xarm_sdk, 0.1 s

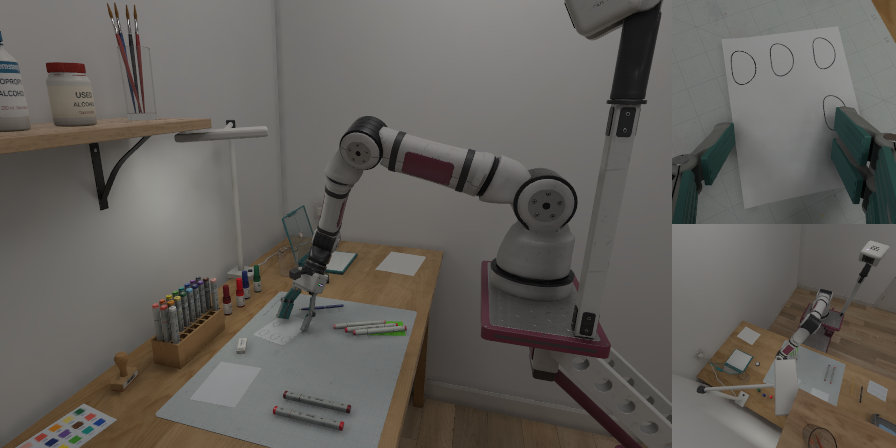R 809 -28 773, 25 42 -87, 91 -41 7, 76. Camera 361 958 1384, 30 -91 -29, -95 -31 0
arm.set_servo_cartesian([808.7, -28.2, 773.0, 175.7, -29.1, 67.8])
arm.set_gripper_position(540)

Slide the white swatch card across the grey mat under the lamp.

arm.set_servo_cartesian([818.9, -40.1, 772.3, 175.6, -29.0, 67.7])
arm.set_gripper_position(539)
